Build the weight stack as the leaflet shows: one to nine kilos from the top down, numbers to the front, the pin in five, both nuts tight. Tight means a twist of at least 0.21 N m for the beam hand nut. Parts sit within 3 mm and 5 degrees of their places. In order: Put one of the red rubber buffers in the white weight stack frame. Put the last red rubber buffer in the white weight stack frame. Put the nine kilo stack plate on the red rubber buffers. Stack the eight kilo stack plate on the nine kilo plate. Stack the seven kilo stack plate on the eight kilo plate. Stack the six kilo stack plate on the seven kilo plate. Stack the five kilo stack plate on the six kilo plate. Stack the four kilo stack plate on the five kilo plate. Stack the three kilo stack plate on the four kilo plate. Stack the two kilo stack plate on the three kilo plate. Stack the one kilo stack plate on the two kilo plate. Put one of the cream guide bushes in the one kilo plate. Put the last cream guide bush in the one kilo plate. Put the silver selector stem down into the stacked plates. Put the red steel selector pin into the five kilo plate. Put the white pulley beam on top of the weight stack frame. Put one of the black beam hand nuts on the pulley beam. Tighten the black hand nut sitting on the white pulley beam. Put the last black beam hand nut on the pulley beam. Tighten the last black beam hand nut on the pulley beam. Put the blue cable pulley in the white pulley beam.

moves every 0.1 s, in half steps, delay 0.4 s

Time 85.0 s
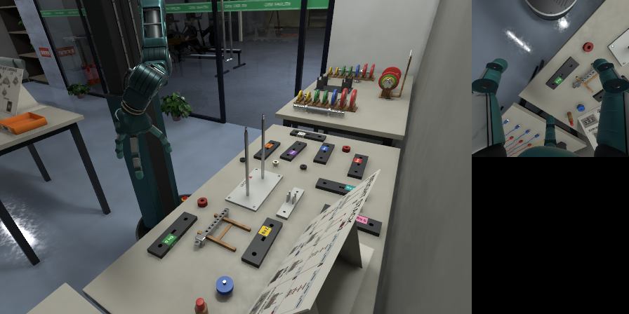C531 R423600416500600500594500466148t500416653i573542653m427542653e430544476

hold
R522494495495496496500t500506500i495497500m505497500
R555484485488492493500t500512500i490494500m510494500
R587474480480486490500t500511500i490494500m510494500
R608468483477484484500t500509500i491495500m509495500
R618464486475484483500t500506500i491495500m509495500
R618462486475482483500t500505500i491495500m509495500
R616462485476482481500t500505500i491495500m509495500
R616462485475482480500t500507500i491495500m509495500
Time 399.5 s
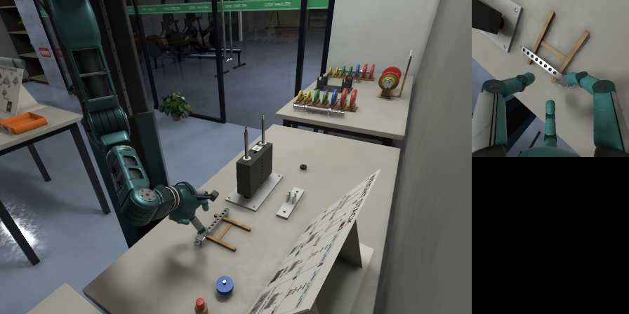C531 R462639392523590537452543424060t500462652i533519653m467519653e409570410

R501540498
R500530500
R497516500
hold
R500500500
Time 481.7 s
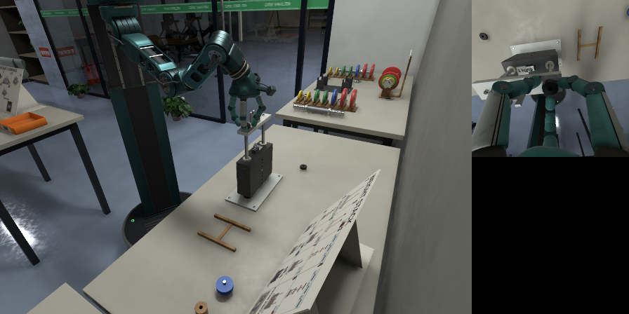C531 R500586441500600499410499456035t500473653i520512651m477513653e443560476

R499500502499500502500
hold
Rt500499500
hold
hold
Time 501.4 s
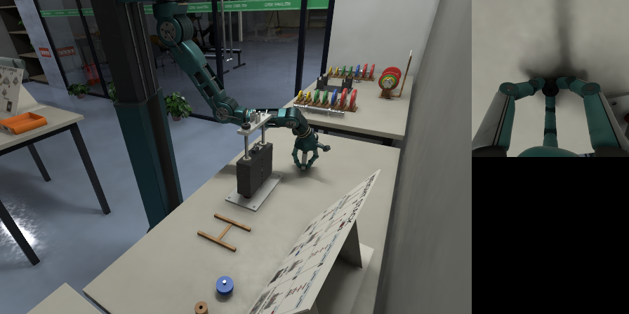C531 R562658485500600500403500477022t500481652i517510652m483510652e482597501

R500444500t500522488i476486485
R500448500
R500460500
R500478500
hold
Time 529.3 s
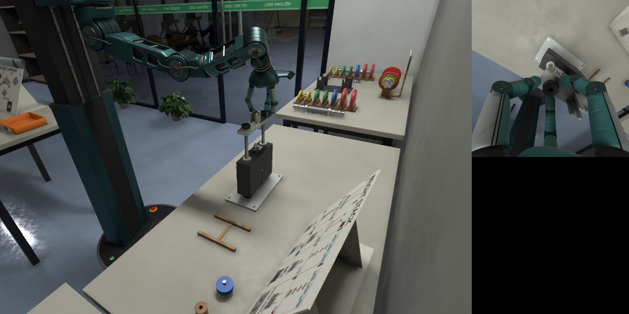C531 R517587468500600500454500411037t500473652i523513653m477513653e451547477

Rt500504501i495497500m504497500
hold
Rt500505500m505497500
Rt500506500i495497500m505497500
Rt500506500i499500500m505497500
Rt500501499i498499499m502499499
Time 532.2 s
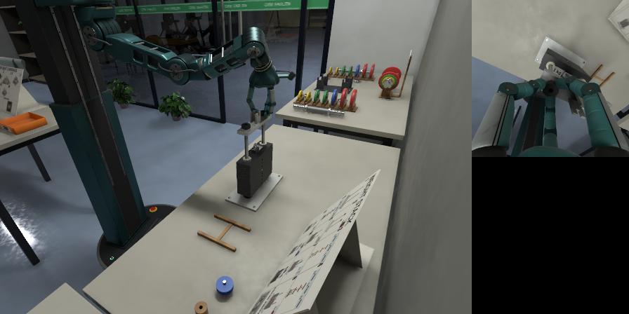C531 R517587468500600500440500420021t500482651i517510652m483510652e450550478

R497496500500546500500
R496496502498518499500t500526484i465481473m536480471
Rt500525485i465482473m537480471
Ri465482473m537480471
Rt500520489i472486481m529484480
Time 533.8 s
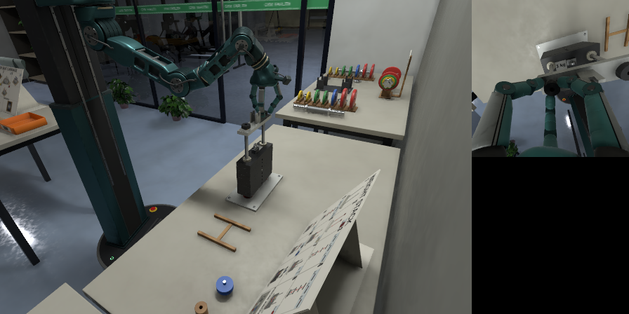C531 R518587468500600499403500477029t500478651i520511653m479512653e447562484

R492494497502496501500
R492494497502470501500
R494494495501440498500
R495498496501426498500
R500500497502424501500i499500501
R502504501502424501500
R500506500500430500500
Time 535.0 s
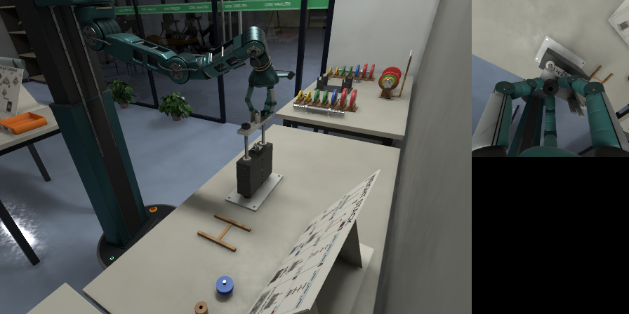C531 R517587467500600499451500413030t500478651i520512652m478513652e450549478

Ri496498500m504498500
hold
Ri501500500m504497500
Rt500499501m504497500
Rm505497500
Rt500505498i491495496m508496496
Rt500518492i477486487m521488486
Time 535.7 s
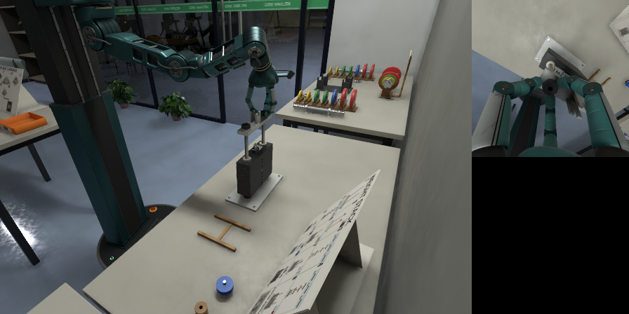C531 R517586467500600500453500411029t500475652i519511653m481511653e450548477

Rt500527485i466480475m532482474
Ri467481476
Rt500517492i474485484m525486483
R500498503500498500500t500519490i471484481m528484480
Rt500522488i468482477m531482476
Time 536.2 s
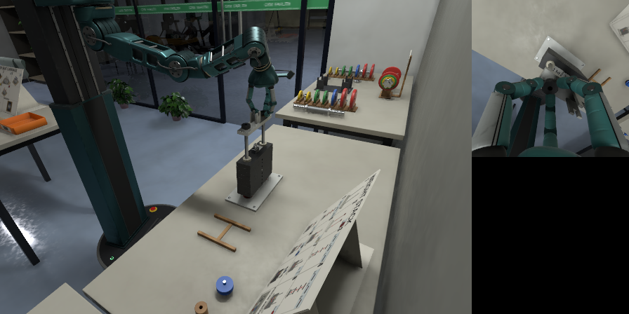C531 R516587467500600500453500412023t500479651i518510652m485509652e450548477

Rt500525486i465480474m534481473
R500498503500500500500
R500498503500506500500
R500498503500532500500i466481474m534481472
R500498503500560500500
R502498501500574500500
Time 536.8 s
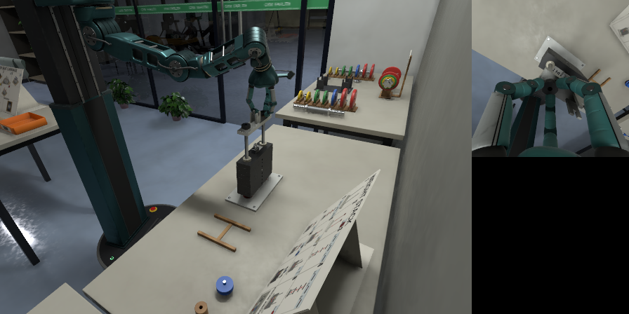C531 R517587467500600500454500411022t500479650i517510651m485509652e450547477

R503498502500578500500
R503498502498580499500t500526485i467482475m532481473
R503498502498576499500
R506498502500548497500
R504500501501522498500
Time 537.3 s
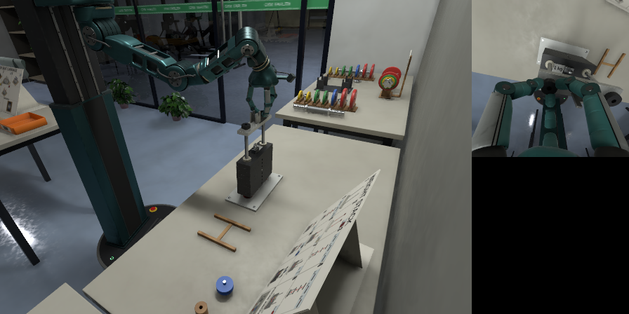C531 R516587467499600500421500439021t500478651i516509651m486508651e448556479

hold
hold
Rt500520490i475486483m526484482
Rt500507497i491495495m510494495
Rt500499500i501500500m499500500
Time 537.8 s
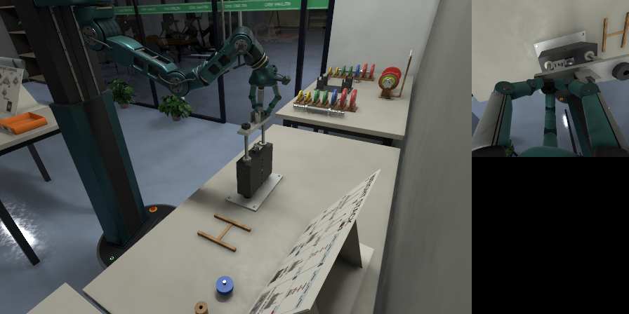C531 R516586467499600498403498475021t500478651i515509651m485509651e447562484

Rt500499500
Rt500498500i501501499m500500499
Rt500497500m500500499
Rt500499500
Rt500501500
Rt500503500
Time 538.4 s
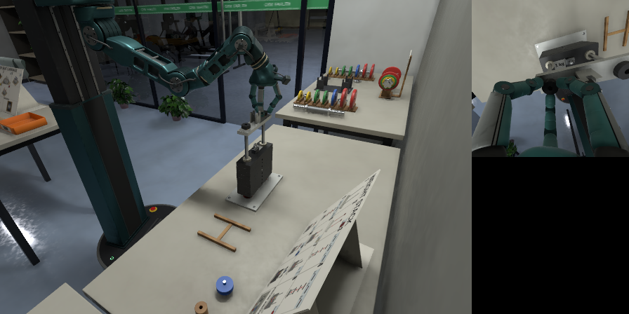C531 R517586468500600499403499477026t500477651i518510653m482510652e447562484

hold
Ri499500498
Rm501499499
hold
R497496498t500499500
R498468496t500492501i508505499m491505501
R501438496501498498500t500485501i516509498m483510500
R517422491496488486500t500482501i519511500m482510501
R534426486487480477500i512507501
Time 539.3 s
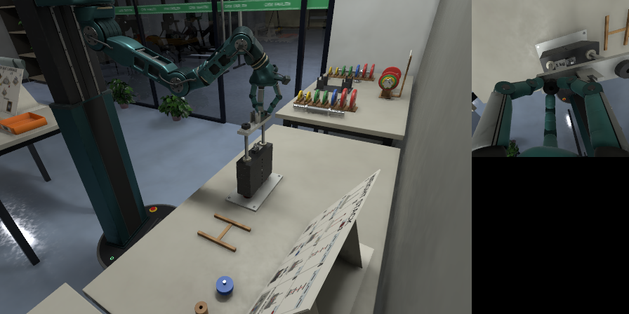C531 R517586468500600499402499478026t500478651i519511652m482511651e447562484

R538440484486480476500i505503502m495503501
R531458486489484481500
R517478491493492489500
R505492497498498496500
hold
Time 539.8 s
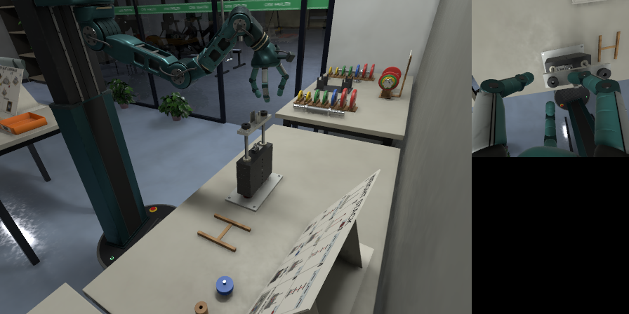C531 R522570465511599494405509468066t500459652i536521651m464521652e450555482

hold
hold
hold
R500502500
R500504500
hold
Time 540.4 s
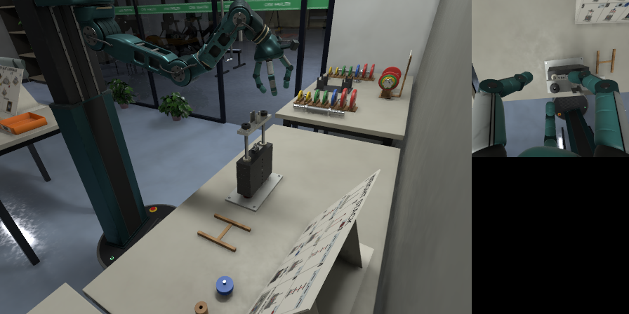C531 R525566464518598491408514463068t500458652i537521653m463521653e450552481

hold
hold
B502500497
B506500489
B513500477
R504502495 B521499465
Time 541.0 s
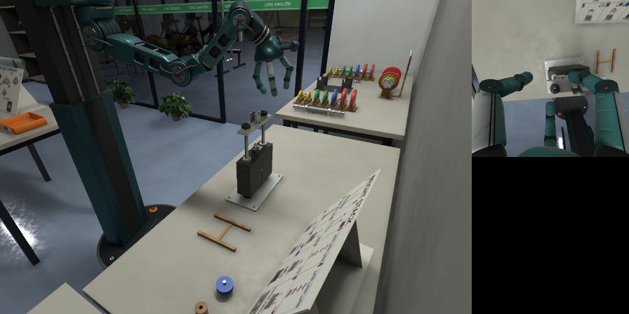C531 R525566464518598491408514463068t500458652i537521653m463521653e450553481

B528499454
R503504492 B533498446
B537498438
B541497432
R498498499 B543497427
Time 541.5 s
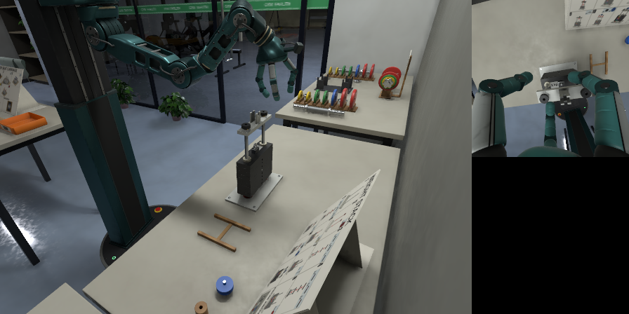C531 R527566448518598489405514471068t500458652i537521653m463521653e453553473

B545497425
B545497424
R500502497 B545497425
B542497429
R497498500 B539497434
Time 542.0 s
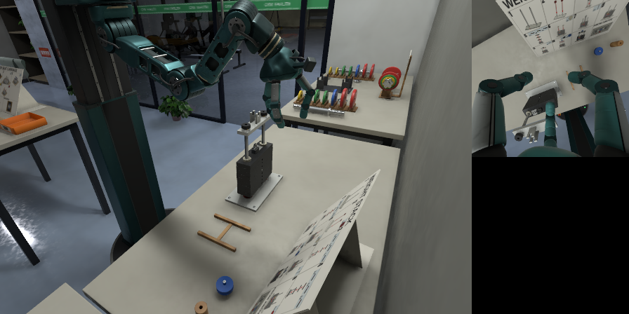C531 R523566397514598485401514496068t500458652i537521653m463521653e458552442

B535498442
R499496504 B530498451
B524499461
B517499472
R501498506 B510499483
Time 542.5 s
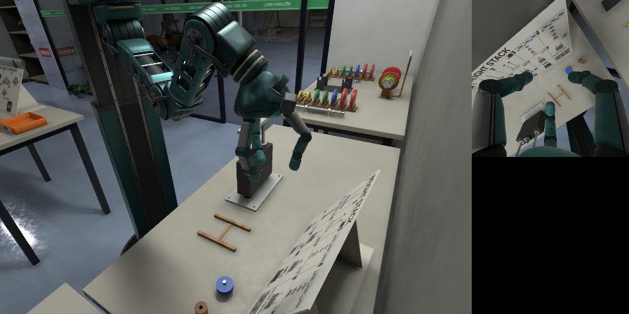C531 R506566345510598482404513523068t500458652i537521653m463521653e455552406

R502498507
hold
hold
hold
hold
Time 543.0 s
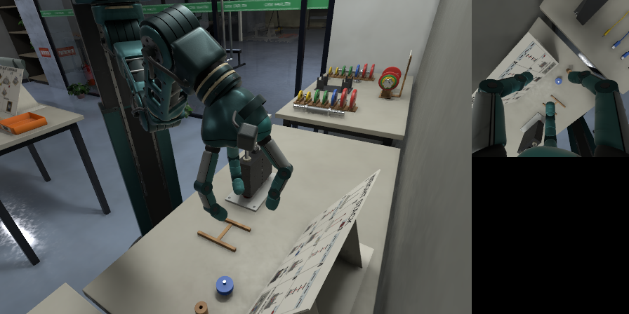C531 R495566326508598482407513533068t500458652i537521653m463521653e450552390

R498536503503496502500 B500500500
R494570513505490504500
R490594525506488505500
R484604533508486506500
R483612538511484506500
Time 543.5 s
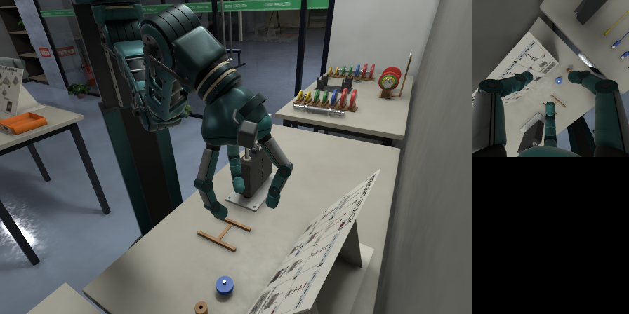C531 R495567327508598481406513533068t500458652i537521653m463521653e450552390

R483612538509486505500
R484610536509486505500
R483610538509486505500
R485612539508486503500
R483610538508486503500
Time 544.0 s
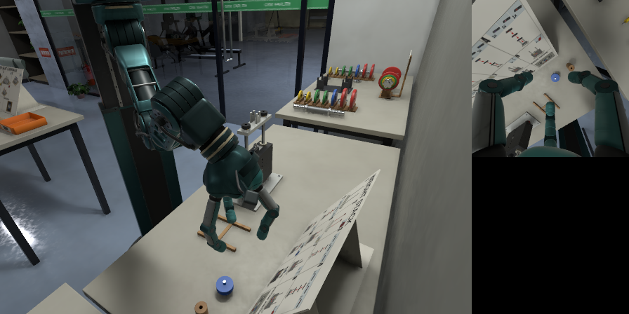C531 R492594335504599490402506521068t500458652i537521653m463521653e446568396

R486602534508488503500
R487594530508490503500
R491576521503492502500
R495554509
R499528504
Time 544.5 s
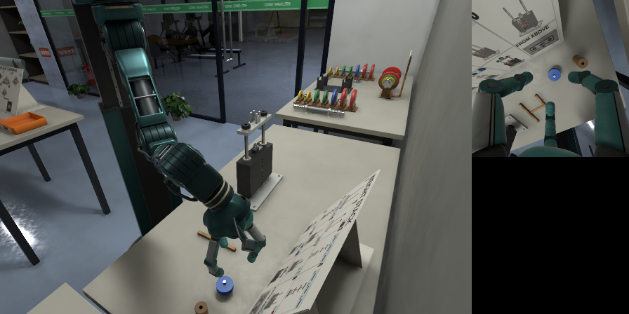C531 R487625346501600498400501509068t500458652i537521653m463521653e441582405

hold
R500500500500500500500
hold
hold
hold
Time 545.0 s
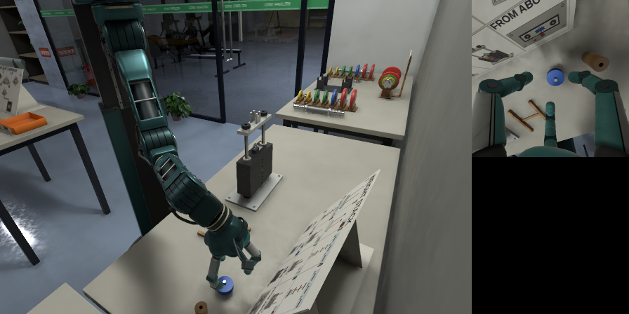C531 R486640350500600500400500504068t500458652i537521653m463521653e439586409

hold
R500498500
hold
R501498498
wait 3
R500526503
R499552504
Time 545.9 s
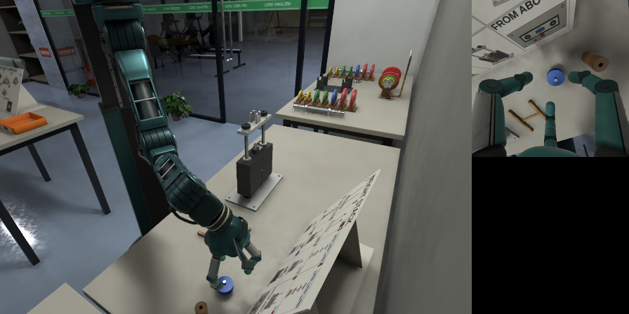C531 R486640349500600500400500504068t500458652i537521653m463521653e439586409

R498560506
R500552503
R502540501
R500528500
R500516500
hold
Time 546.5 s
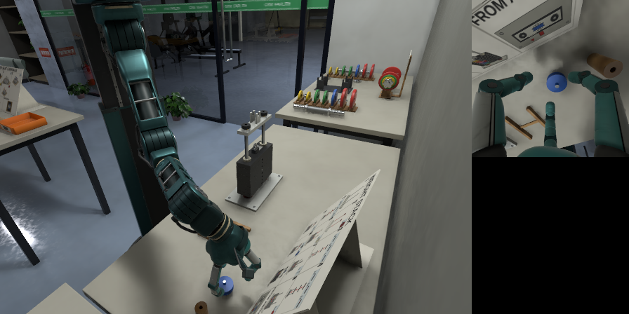C531 R485648350500600500400500504068t500458652i537521653m463521653e439586410

hold
hold
Ri491495500m510494500
Ri489494500m512493500
Ri489493500m512493500
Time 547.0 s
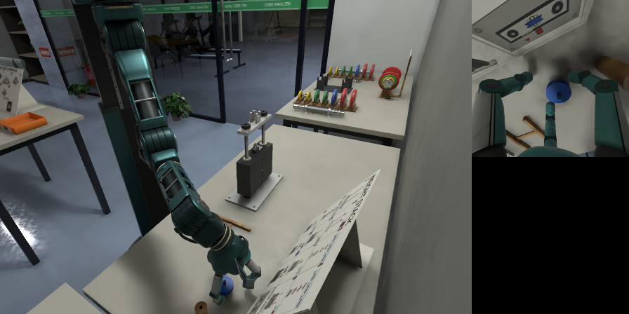C531 R486655350500600500400500504068t500458652i537521653m463521653e439586409

Ri490494500m509495500
Ri488493499m512493498
Ri487493498m514492497
Ri487492497
hold
hold
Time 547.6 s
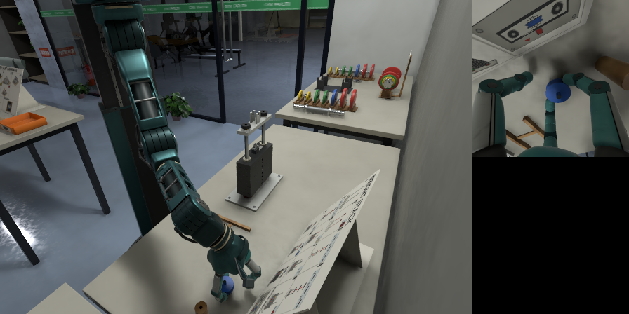C531 R486655350500600500400500504055t500458652i529517654m472516654e439586409

R500486500
R500466500
R500450500501500498500
R500442500
R500448500
R500460500
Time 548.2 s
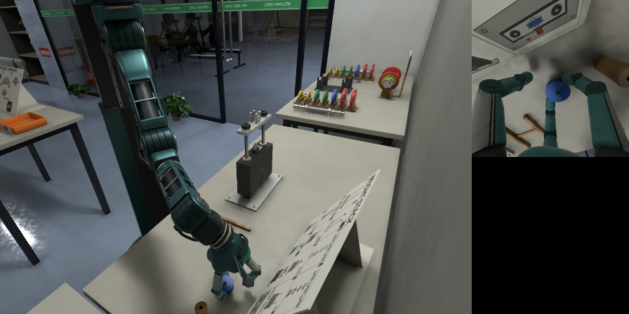C531 R486652350500600500400500504054t500458652i528516655m473516655e439586410

R500478500
hold
hold
hold
R504506498488488509500
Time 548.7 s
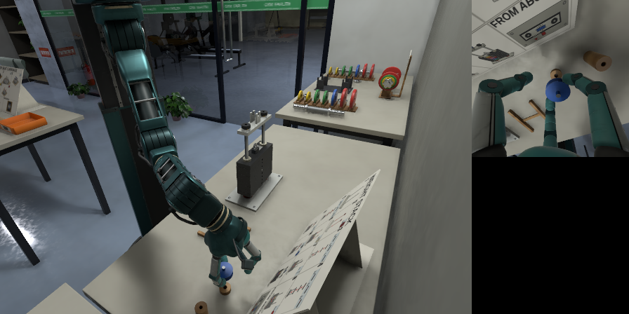C531 R486640350501600500400501504054t500458652i528516655m473516655e439587410

R508512499475476516500
R513512503466466521500
R513508506460460525500
R514500511461458528500
R512494514461460530500
R511488519462460532500
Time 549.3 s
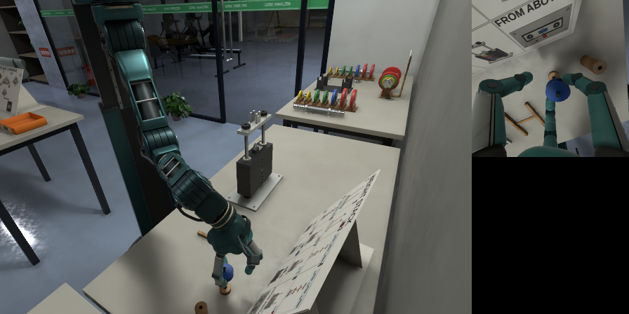C531 R486641350495599491400495496054t500458652i528516655m473516655e440588412

R510484523464460533500
R507478526463460534500
R503472528461462533500
R501466531461462533500
R500462533463462534500
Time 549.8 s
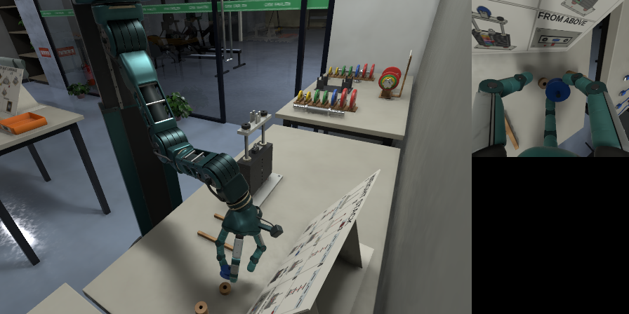C531 R489640351481585451414462467054t500458652i528516655m473516655e444594424

R497460533463464534500
R494458533460464535500
R494456533460464535500
R494456533463464534500
R494456533463464537500
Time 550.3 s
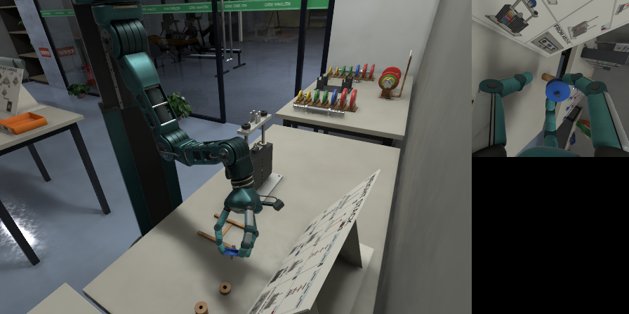C531 R490631358483555418446425460054t500458652i528516655m473516655e441601439

R494456533462466536500
R496456535463466537500
R497454536462466539500
R498454539462468542500
R501456541462470542500
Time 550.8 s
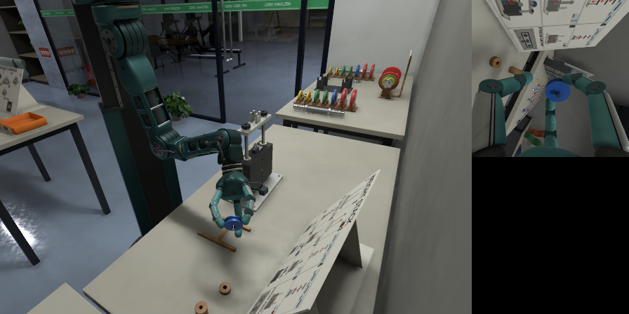C531 R489618367503520402487403480054t500458652i528516655m473516655e430606452

R502454542462472542500
R502454542461474543500
R504454544461478543500
R503452545461480543500
R501450547458482543500
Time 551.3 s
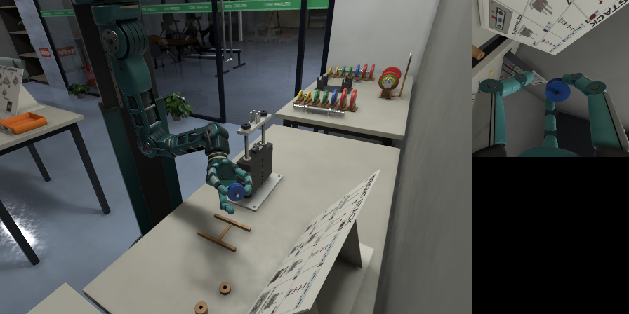C531 R490605378533492406525405517054t500458652i528516655m473516655e416609460

R501450547457486545500
R504450549455488544500
R506450551455490544500
R506454551455494544500
R506454551455494544500
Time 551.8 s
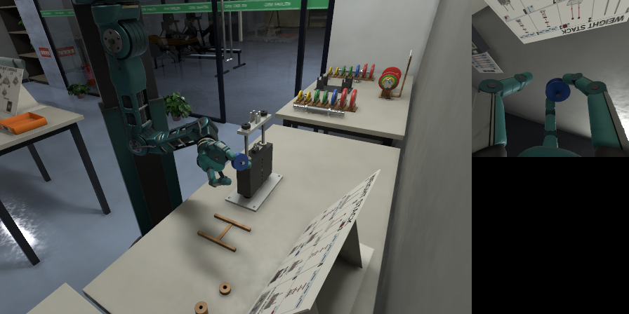C531 R491591391558479421552435555054t500458652i528516655m473516655e405608464

R509456553455496544500
R511460554454498543500
R512466555455498544500
R514468557454500545500
R518474558454500545500
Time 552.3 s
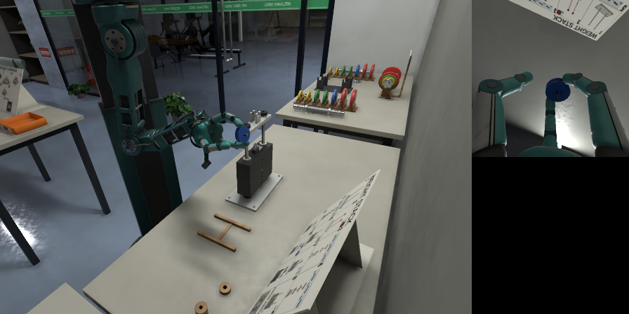C531 R493578405574479436563489577054t500458652i528516655m473516655e399607463

R521480560455500544500
R523486564455500544500
R523488564455500544500
R523490564454500543500
R522492569452500541500
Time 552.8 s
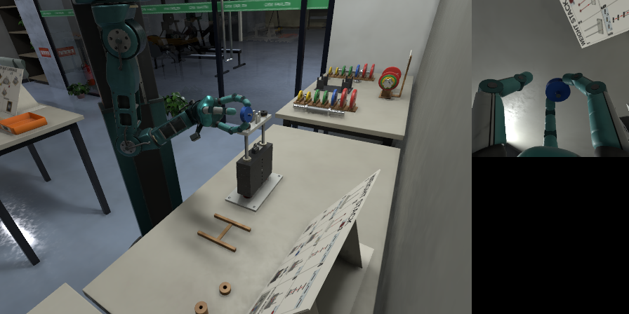C531 R497569421582487444555548569054t500458652i528516655m473516655e398607460

R520494572449502539500
R518498570449502536500
R516504566454500530500
R513512558461500523500
R507526536476500514500
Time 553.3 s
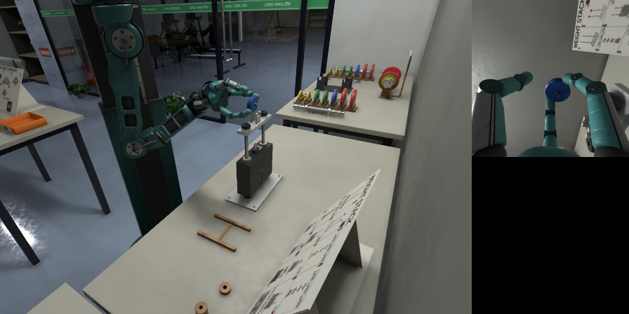C531 R503566439584498446526589538054t500458652i528516655m473516655e402608457

R503536515489498507500
R500526503
hold
hold
hold
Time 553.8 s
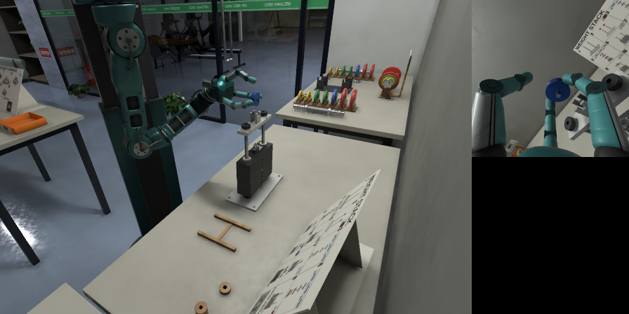C531 R507568455583498444502600500054t500458652i528516655m473516655e405608457

R500504500
R499510502
R499514502
R500514500
R500510500
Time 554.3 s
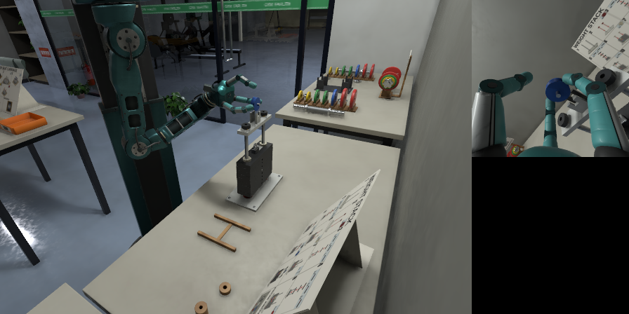C531 R507571456584499445501600499054t500458652i528516655m473516655e404608456

hold
hold
hold
R500512500
R500524500
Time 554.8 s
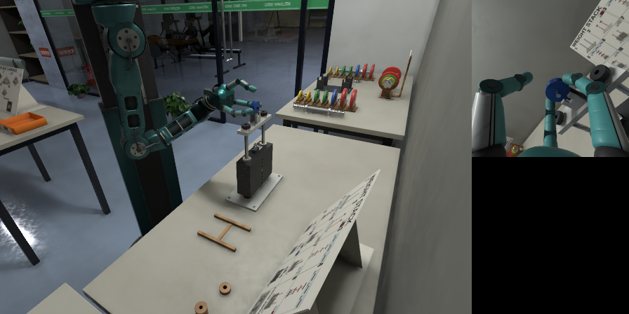C531 R507575456584499445501600499054t500458652i528516655m473516655e403608455

R500528500
R500522500
R500514500
hold
hold
hold
